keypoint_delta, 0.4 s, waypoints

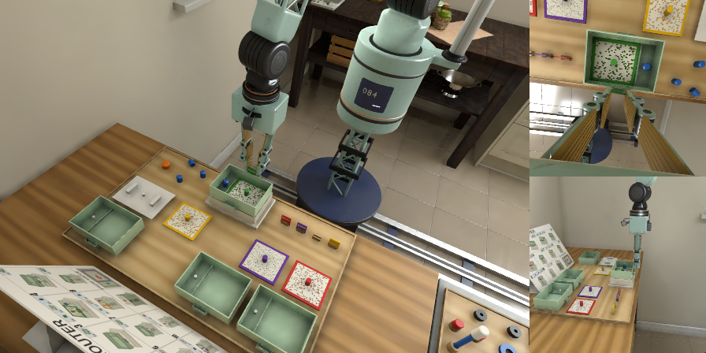R 28 666 663, 0 100 0, -88 0 48, 29. Base. Camera 784, 6 73 68, 100 -9 0

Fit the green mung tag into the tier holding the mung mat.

R501503501493500502504500493 B500500500
